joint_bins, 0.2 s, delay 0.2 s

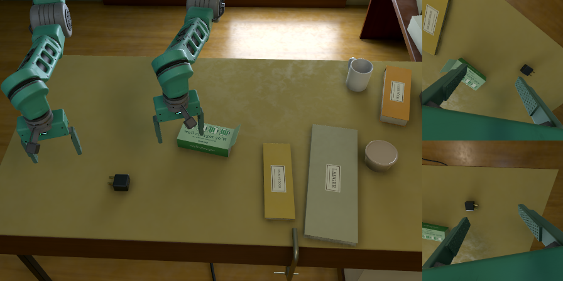R joints 6 -43 86 68 125 142 119, 390 -275 256, 0 0 -100, 0 -100 0, 104. L joints -24 -31 82 57 53 -138 77, 399 57 248, 0 0 -100, 0 -100 0, 104. Torso joints 186. Base. Camera 1180 -16 1213, -60 12 -79, 23 97 -2

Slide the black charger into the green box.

128 128 128 128 128 128 128 255 122 125 117 145 115 141 99 174 128 128 128 128
